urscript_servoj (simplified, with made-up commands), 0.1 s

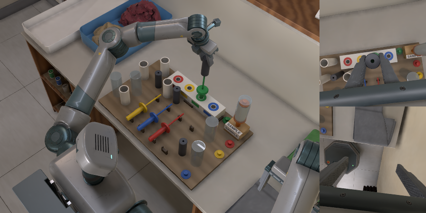R joints 5 133 22 93 -42 109 -162, 379 -469 477, 0 0 -100, 0 -100 0, 128. L joints 113 24 -88 73 -88 94 -130, 754 149 324, 34 0 -94, 1 -100 0, 33. Torso joints 589. Base. Camera -145 -535 1461, 41 45 -80, 74 -67 0
right: servoj([0.0905, 2.3206, 0.3889, 1.6248, -0.7410, 1.8987, -2.8217])
right: rq_move(0)
left: servoj([1.9764, 0.4196, -1.5399, 1.2807, -1.5397, 1.6359, -2.2737])
left: rq_move(188)
set_torso([0.589])
set_base([0.000, 0.000, 0.0000])

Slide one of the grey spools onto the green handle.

left: servoj([1.9686, 0.4243, -1.5421, 1.2927, -1.5440, 1.6289, -2.2662])
left: rq_move(194)
set_base([0.000, 0.000, -0.0003])
